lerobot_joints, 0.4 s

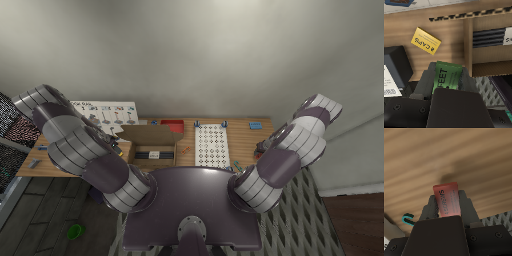R joints 44 56 24 98 1 1 -34, 306 -427 63, 1 -1 -100, -20 -98 1, 39. L joints 47 39 29 100 -1 12 -64, 298 447 144, -1 0 -100, -30 -95 0, 44. Torso joints 850. Base. Head 0 60. Camera 9 0 909, 50 0 -87, 0 -100 0
{"right_j1.pos": 44.2, "right_j2.pos": 55.8, "right_j3.pos": 24.3, "right_j4.pos": 97.7, "right_j5.pos": 1.1, "right_j6.pos": 1.3, "right_j7.pos": -33.9, "right_grip.pos": 42, "left_j1.pos": 47.3, "left_j2.pos": 38.9, "left_j3.pos": 28.7, "left_j4.pos": 100.1, "left_j5.pos": -1.3, "left_j6.pos": 12.2, "left_j7.pos": -63.8, "left_grip.pos": 46, "t1.pos": 850.4, "forward.pos": 0.0, "left.pos": 0.0, "turn_left.pos": 0.0, "pan.pos": 0.1, "tilt.pos": 60.1}

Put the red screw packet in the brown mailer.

{"right_j1.pos": 32.4, "right_j2.pos": 41.0, "right_j3.pos": 38.1, "right_j4.pos": 103.7, "right_j5.pos": 2.2, "right_j6.pos": -3.4, "right_j7.pos": -24.7, "right_grip.pos": 0, "left_j1.pos": 41.9, "left_j2.pos": 38.1, "left_j3.pos": 27.3, "left_j4.pos": 109.7, "left_j5.pos": -0.6, "left_j6.pos": 5.1, "left_j7.pos": -84.3, "left_grip.pos": 36, "t1.pos": 843.6, "forward.pos": 0.0, "left.pos": -0.1, "turn_left.pos": 0.0, "pan.pos": 0.1, "tilt.pos": 60.1}
